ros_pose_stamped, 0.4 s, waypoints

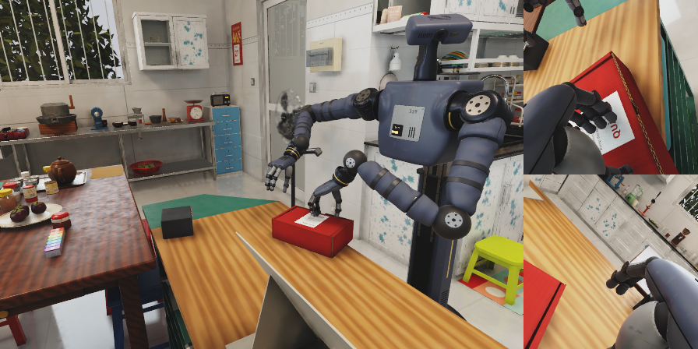R 493 -239 892, 35 14 -93, 86 35 37, 77, tips 15 0 124, 23 93 126, 7 93 125, -10 40 66, -21 39 59. L 393 -67 835, -2 5 -100, -49 87 6, 53, tips 15 -13 125, 21 -80 126, 4 -81 125, -12 -81 122, -27 -83 109. Base. Camera 1054 769 1299, -42 -86 -29, -89 45 -3
right_pose: {position: {x: 0.4935, y: -0.2386, z: 0.8924}, orientation: {x: 0.547, y: 0.815, z: 0.157, w: 0.107}}
right_gripper: {position: 0.0774}
right_thumb: {thumb_x: 0.0147, thumb_y: 0.0005, thumb_z: 0.1243}
right_index: {index_x: 0.0234, index_y: 0.0927, index_z: 0.1256}
right_middle: {middle_x: 0.0065, middle_y: 0.0931, middle_z: 0.1252}
right_ring: {ring_x: -0.0099, ring_y: 0.0402, ring_z: 0.0659}
right_little: {little_x: -0.0213, little_y: 0.0394, little_z: 0.0595}
left_pose: {position: {x: 0.3932, y: -0.0665, z: 0.8346}, orientation: {x: 0.254, y: -0.967, z: -0.029, w: 0.003}}
left_gripper: {position: 0.0527}
left_thumb: {thumb_x: 0.0151, thumb_y: -0.0129, thumb_z: 0.1246}
left_index: {index_x: 0.0214, index_y: -0.0804, index_z: 0.1256}
left_middle: {middle_x: 0.0040, middle_y: -0.0808, middle_z: 0.1253}
left_ring: {ring_x: -0.0120, ring_y: -0.0815, ring_z: 0.1218}
left_little: {little_x: -0.0273, little_y: -0.0828, little_z: 0.1094}
base: {forward: 0.0000, left: 0.0000, turn_left: 0.000}

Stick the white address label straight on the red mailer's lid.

right_pose: {position: {x: 0.4936, y: -0.2384, z: 0.8923}, orientation: {x: 0.547, y: 0.815, z: 0.157, w: 0.107}}
right_gripper: {position: 0.0779}
right_thumb: {thumb_x: 0.0148, thumb_y: 0.0001, thumb_z: 0.1243}
right_index: {index_x: 0.0234, index_y: 0.0929, index_z: 0.1255}
right_ring: {ring_x: -0.0099, ring_y: 0.0402, ring_z: 0.0653}
right_little: {little_x: -0.0211, little_y: 0.0395, little_z: 0.0596}
left_pose: {position: {x: 0.3922, y: -0.0663, z: 0.8248}, orientation: {x: 0.254, y: -0.967, z: -0.029, w: 0.004}}
left_gripper: {position: 0.0531}
left_thumb: {thumb_x: 0.0152, thumb_y: -0.0129, thumb_z: 0.1245}
left_index: {index_x: 0.0214, index_y: -0.0805, index_z: 0.1255}
left_ring: {ring_x: -0.0120, ring_y: -0.0813, ring_z: 0.1218}
left_little: {little_x: -0.0273, little_y: -0.0832, little_z: 0.1096}
